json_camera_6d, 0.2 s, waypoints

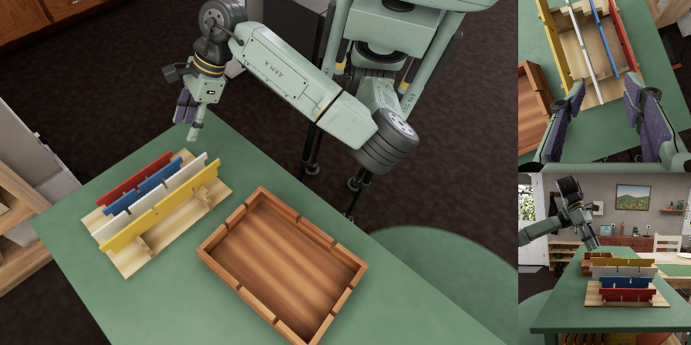R -161 -107 719, -40 68 62, -43 -73 52, 51. Camera 1620, 1 -55 -84
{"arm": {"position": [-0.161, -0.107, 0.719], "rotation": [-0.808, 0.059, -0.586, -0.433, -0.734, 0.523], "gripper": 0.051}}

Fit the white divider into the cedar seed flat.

{"arm": {"position": [-0.194, -0.066, 0.704], "rotation": [-0.713, 0.113, -0.692, -0.564, -0.680, 0.469], "gripper": 0.039}}
